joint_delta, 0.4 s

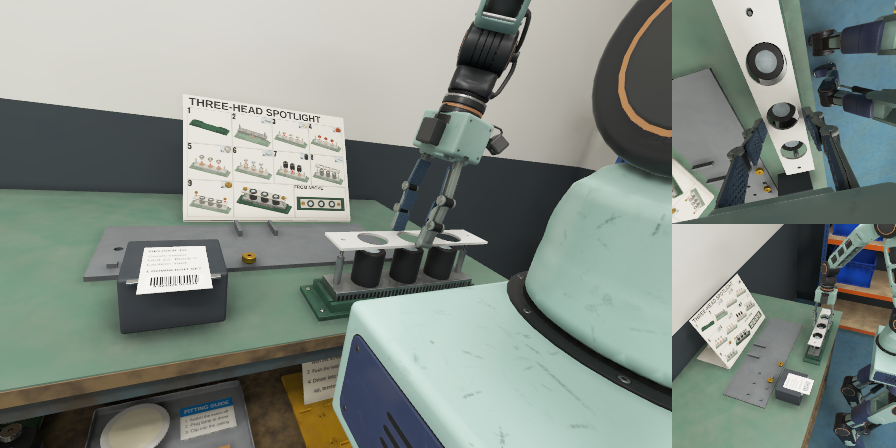R joints 8 19 -19 128 24 44 45, 360 -101 128, -1 20 -98, -100 1 2, 59. Torso joints 363. Base. Camera -36 254 291, 83 -45 -33, -42 -90 15

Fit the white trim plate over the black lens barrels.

R504504501498505502495490 B500500500
